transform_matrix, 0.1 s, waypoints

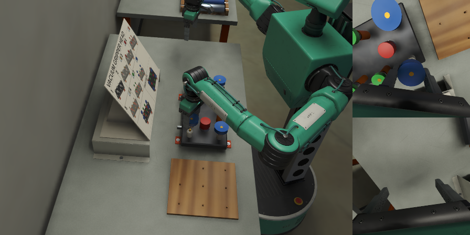R 402 -402 170, 0 0 -100, 61 79 0, 110. L 564 115 126, 0 1 -100, 81 59 0, 54. Base. Camera 945 1016 1151, -23 -65 -72, -96 28 5
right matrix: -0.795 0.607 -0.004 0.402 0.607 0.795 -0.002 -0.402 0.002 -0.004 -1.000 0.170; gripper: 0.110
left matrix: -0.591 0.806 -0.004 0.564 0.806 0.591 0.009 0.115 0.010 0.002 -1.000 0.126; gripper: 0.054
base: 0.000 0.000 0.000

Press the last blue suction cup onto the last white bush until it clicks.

right matrix: -0.794 0.608 0.009 0.402 0.608 0.794 -0.004 -0.401 -0.009 0.002 -1.000 0.170
left matrix: -0.602 0.798 -0.002 0.566 0.798 0.602 0.006 0.116 0.006 0.002 -1.000 0.115; gripper: 0.046
